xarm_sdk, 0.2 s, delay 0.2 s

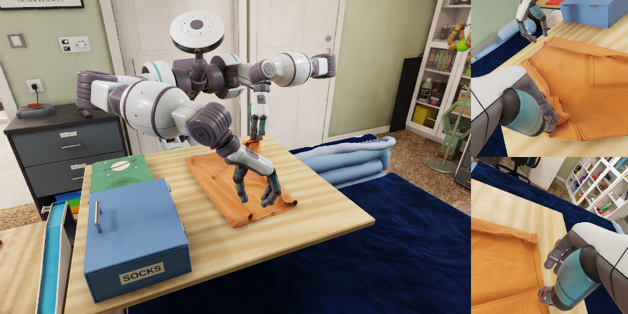R 922 -207 930, -1 -3 -100, 59 81 -4, 34, tips 21 31 153, 30 86 154, 6 85 154. L 598 21 948, -10 -8 -99, -90 43 5, 0, tips 19 -52 154, 29 -61 154, 6 -64 155. Base. Camera 1467 -595 1407, -76 46 -46, 53 85 -2
right.set_servo_cartesian([921.8, -207.0, 930.5, -178.0, 0.4, 144.1])
right.set_gripper_position(246)
right.move_thumb(21.4, 30.6, 153.2)
right.move_index(30.1, 85.6, 154.3)
right.move_middle(5.8, 85.3, 154.3)
left.set_servo_cartesian([598.3, 20.5, 948.2, 176.9, -6.4, -115.1])
left.set_gripper_position(0)
left.move_thumb(18.5, -52.4, 153.7)
left.move_index(29.5, -61.1, 154.4)
left.move_middle(5.7, -64.3, 154.9)
base.move(0.0, 0.0, 0.0)

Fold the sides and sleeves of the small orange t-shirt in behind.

right.set_servo_cartesian([877.4, -203.2, 953.7, -179.1, 0.8, 140.3])
right.set_gripper_position(248)
right.move_thumb(21.4, 30.8, 153.2)
right.move_index(30.0, 86.4, 154.5)
right.move_middle(5.8, 85.5, 154.4)
left.set_servo_cartesian([598.4, 20.4, 948.2, 176.9, -6.3, -115.1])
left.set_gripper_position(3)
left.move_thumb(24.6, -83.2, 140.5)
left.move_index(28.2, -42.1, 146.1)
left.move_middle(6.5, -53.9, 149.0)
